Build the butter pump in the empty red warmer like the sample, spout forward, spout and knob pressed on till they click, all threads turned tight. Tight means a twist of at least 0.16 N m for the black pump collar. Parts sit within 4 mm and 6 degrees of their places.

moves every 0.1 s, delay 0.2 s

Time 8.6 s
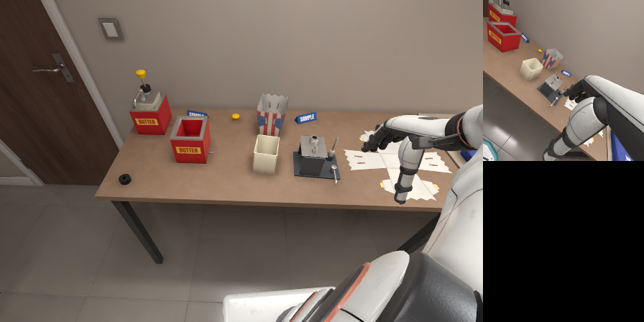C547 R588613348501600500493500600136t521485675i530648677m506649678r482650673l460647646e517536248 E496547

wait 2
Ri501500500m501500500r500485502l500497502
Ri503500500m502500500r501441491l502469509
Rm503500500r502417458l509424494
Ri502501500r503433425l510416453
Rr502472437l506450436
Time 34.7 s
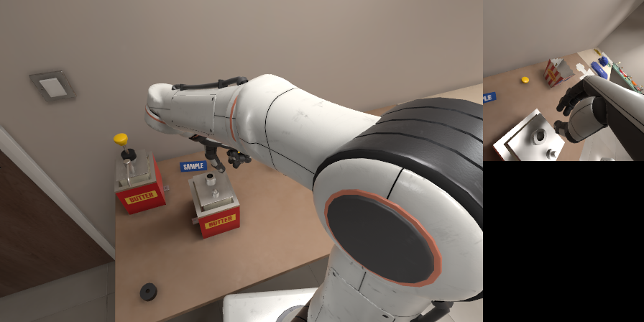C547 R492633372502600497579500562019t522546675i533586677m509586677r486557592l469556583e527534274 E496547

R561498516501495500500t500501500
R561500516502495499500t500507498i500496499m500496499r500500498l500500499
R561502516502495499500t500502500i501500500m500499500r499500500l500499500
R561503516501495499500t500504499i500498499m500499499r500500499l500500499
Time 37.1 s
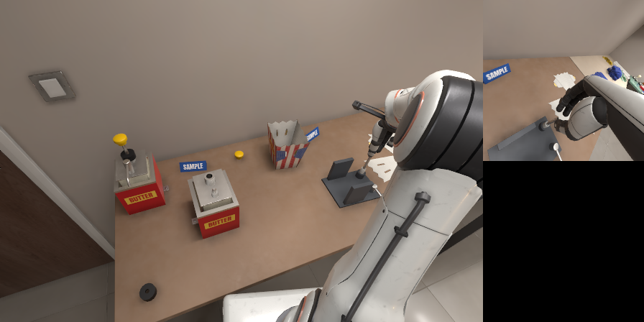C547 R620652406499600500567501575017t521547676i534586678m509586678r486557594l469555585e555542298 E496547

hold
hold
hold
R499499499
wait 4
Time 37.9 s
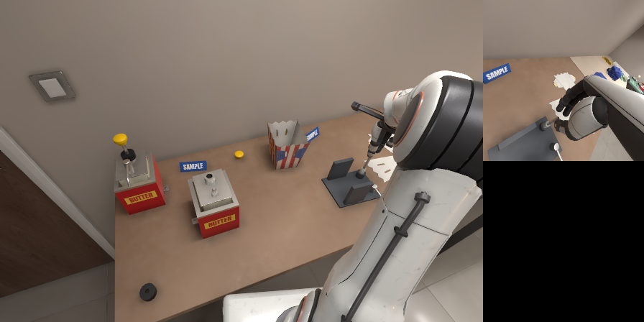C547 R619652406500600500567500575017t521547676i534586678m509586678r486557594l469555585e555542298 E496547

hold
R499499499
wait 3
R501505498t500502500m500499500
R502512498t500505499i500498500m500497499r500500497l501501497
R501516498t500501500i499500500m500499500r500500499l501500500
R500515499t500501500i500498500m500497500r500500501
R500512499t500503500i500496500m500497500
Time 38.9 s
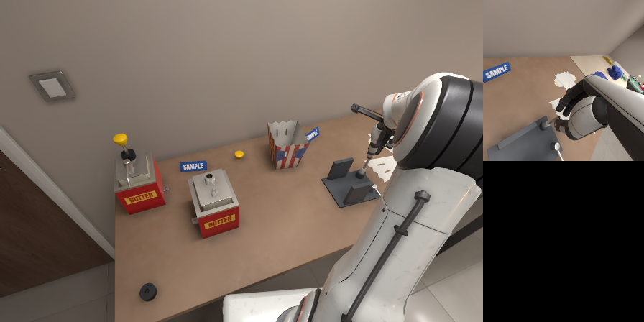C547 R620655406500600500567500575014t522549676i534585678m509584678r486557593l470556584e555543299 E496547

R500507499t500503500m500497500
R499503499t500501500i500499500r500500499l500500499
Rt500504499i500499499m500497499r500500496l500501497
Rt500499500i501500500m500499500r499500500l500501500
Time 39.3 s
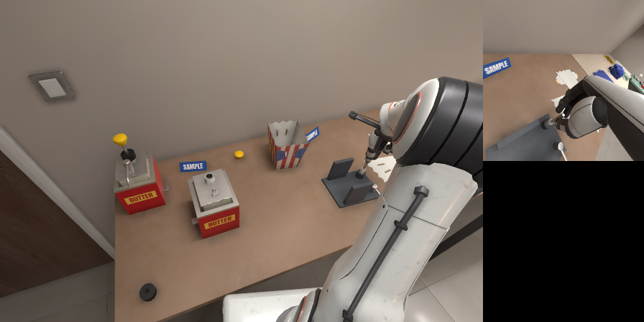C547 R620661406500600500567500575008t522552676i533581678m509581678r486557594l470555585e557544301 E496547

Rt500502499i500498500m500498499r500500499l500500499
Rt500499501i500500501m500499501r500500502l500499502
Rt500502501i500496500m500496500
Ri500495500m500496500
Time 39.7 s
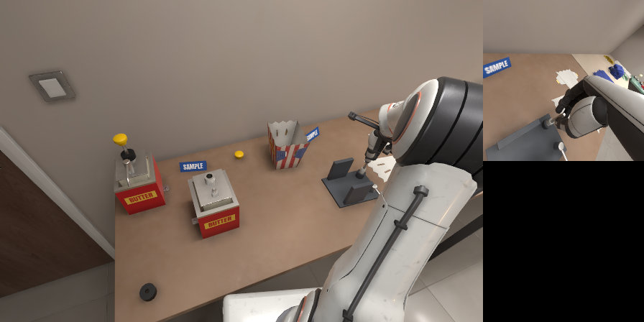C547 R620661406500600500567500575005t522553676i534581678m509579677r486557593l470556584e557544301 E496547

Rt500504500i500495500m500496500
Rt500501500i499500500m500499500
Rt500505498i499499499m500499499r500500498l501501498
Rt500506498i499498499m500498499r500500496l501501496
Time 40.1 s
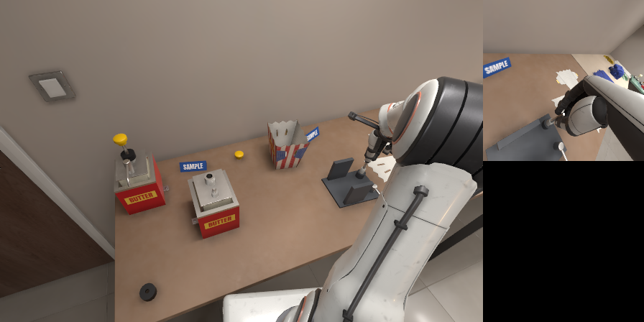C547 R620661406500600500567500575000t522554677i534577678m509575678r486557594l469555585e557544301 E496547

Rt500506498i499496499m500497499r500500496
Rr500500496l501501496
Rr500500496l501501496
Rt500506499r500501496
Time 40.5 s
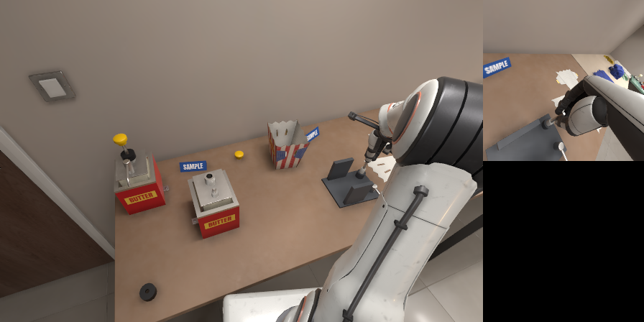C547 R620661406500600500567500575000t522556676i533577678m509575678r486557590l470556581e557544301 E496547

Rr500501496l500501497
R500498499
R500491499r499501497l500501497
R499482499
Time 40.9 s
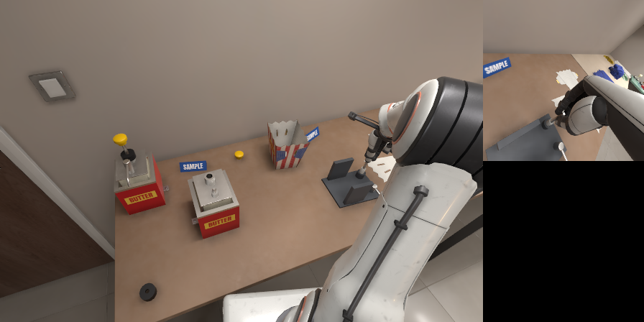C547 R620661406500600500567500575000t521556677i533577678m509574678r486558585l470557577e557544301 E496547

R498475498r500502498
R495474496
R484478491
R471482484500501500500
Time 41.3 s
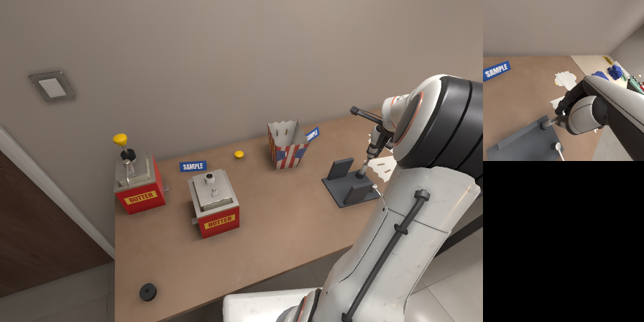C547 R620655405500600500567500575000t521556677i533577678m509574678r486559582l469558574e555542298 E496547

R457483479
R449483478500500500500
R445483480499499500500
R444483482499498500500
